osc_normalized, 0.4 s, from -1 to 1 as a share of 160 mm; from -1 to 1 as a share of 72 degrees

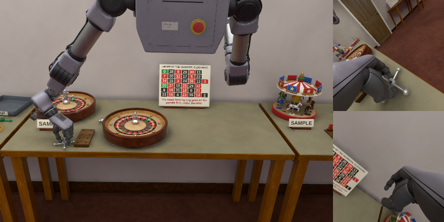R 532 -329 439, 15 -14 -98, 99 -3 16, 10, tips 15 29 124, 22 64 126, 5 44 74, -11 40 66, -27 38 59. L 202 518 16, -1 -3 -100, 30 95 -3, 16, tips 15 -25 124, 22 -68 126, 5 -44 74, -11 -40 66, -27 -38 60. Base. Camera -1008 71 764, 90 -3 -43, -2 -100 3

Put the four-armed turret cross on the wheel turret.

[0.000, 0.000, 0.000, 0.000, 0.000, 0.000, 0.80, 0.000, 0.000, 0.000, 0.000, 0.000, 0.000, 0.000, 0.000, 0.000, 0.000, 0.000, 0.000, 0.000, 0.000, 0.000, 0.000, 0.000, 0.000, 0.000, 0.000, 0.000, 0.84, -0.003, -0.010, 0.000, -0.004, 0.027, -0.004, 0.000, 0.000, 0.000, 0.000, 0.000, 0.000, 0.000, 0.000, 0.000, 0.000, 0.000, 0.000]
